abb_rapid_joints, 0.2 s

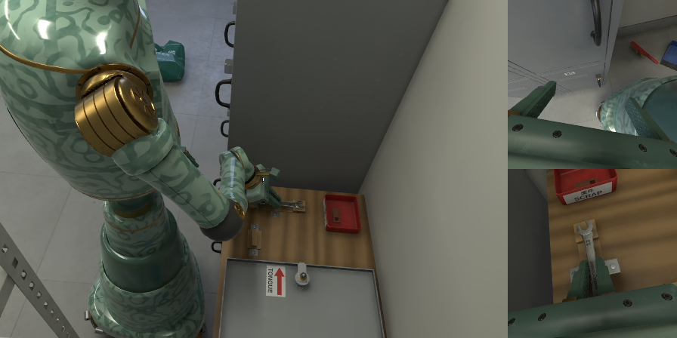R joints 33 16 -87 80 20 -90 -49, 414 -96 874, 62 -20 -76, -31 -95 0, 12. L joints -20 6 -12 56 -78 6 -133, 187 192 688, 54 -22 -81, -62 -76 -21, 110. Torso joints 532. Base. Camera 69 -761 1888, 23 60 -76, 96 -26 9
T_ROB_R: MoveAbsJ [33.4,16.0,-87.4,80.0,19.6,-90.2,-48.7], vmax, fine, tool0;
T_ROB_R: g_MoveTo 12.2;
T_ROB_L: MoveAbsJ [-20.1,5.7,-12.4,55.8,-77.6,6.3,-132.9], vmax, fine, tool0;
T_ROB_L: g_MoveTo 110.0;
Set_torso [531.5];
Set_base [0.0,0.0,0.0];

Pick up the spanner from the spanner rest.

T_ROB_R: MoveAbsJ [33.4,16.9,-86.5,82.4,20.5,-92.1,-49.0], vmax, fine, tool0;
T_ROB_R: g_MoveTo 0.0;
Set_base [0.1,0.0,0.0];
